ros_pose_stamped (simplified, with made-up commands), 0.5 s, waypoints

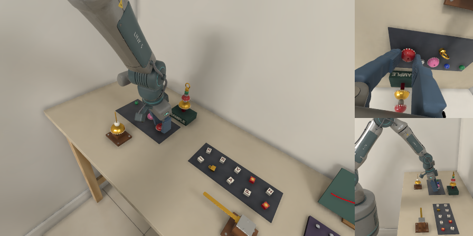R 610 80 33, 31 3 -95, 29 95 13, 30. Camera 192 -191 503, 67 32 -66, 51 -86 10
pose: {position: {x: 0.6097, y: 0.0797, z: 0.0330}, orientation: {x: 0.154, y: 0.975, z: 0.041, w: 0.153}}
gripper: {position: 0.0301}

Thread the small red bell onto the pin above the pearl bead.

pose: {position: {x: 0.5586, y: 0.1272, z: 0.1172}, orientation: {x: 0.155, y: 0.975, z: 0.041, w: 0.153}}
gripper: {position: 0.0244}
